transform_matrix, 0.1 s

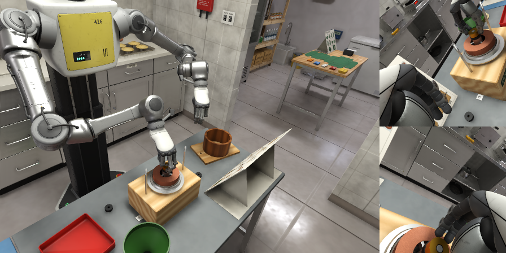R 600 18 214, 0 0 -100, 97 -25 0, 35, tips 14 25 135, 26 76 135, 7 77 135, -11 43 71. L 499 296 265, 0 0 -100, -82 57 0, 25, tips 15 -30 134, 25 -71 135, 7 -71 135, -11 -44 71. Base. Camera 1099 -467 865, -53 64 -56, 72 69 10
right matrix: 0.251 0.968 0.002 0.600 0.968 -0.251 0.000 0.018 0.001 0.002 -1.000 0.214; gripper: 0.035; thumb: 0.014 0.025 0.135; index: 0.026 0.076 0.135; middle: 0.007 0.077 0.135; ring: -0.011 0.043 0.071
left matrix: -0.569 -0.823 -0.002 0.499 -0.823 0.569 -0.001 0.296 0.002 0.001 -1.000 0.265; gripper: 0.025; thumb: 0.015 -0.030 0.134; index: 0.025 -0.071 0.135; middle: 0.007 -0.071 0.135; ring: -0.011 -0.044 0.071
base: 0.000 0.000 0.000

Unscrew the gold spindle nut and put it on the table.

right matrix: 0.251 0.968 0.000 0.600 0.968 -0.251 0.001 0.018 0.001 0.000 -1.000 0.214; gripper: 0.027; thumb: 0.015 0.031 0.134; index: 0.026 0.071 0.135; middle: 0.007 0.072 0.135; ring: -0.011 0.043 0.072
left matrix: -0.569 -0.823 -0.002 0.499 -0.823 0.569 -0.002 0.296 0.003 0.001 -1.000 0.265
